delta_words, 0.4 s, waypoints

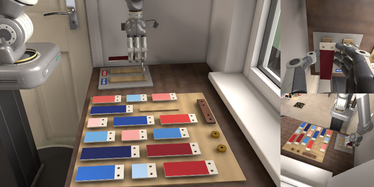R -28 455 1149, -1 100 0, 9 0 -100, 46, tips 0 -36 176, 30 34 178, 0 34 178, -30 34 178. Camera 548, -1 50 87, 100 2 0

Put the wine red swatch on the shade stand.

R right 1 down 7 tipaway 0 close 15t500504499i500497499m500497499r500497499
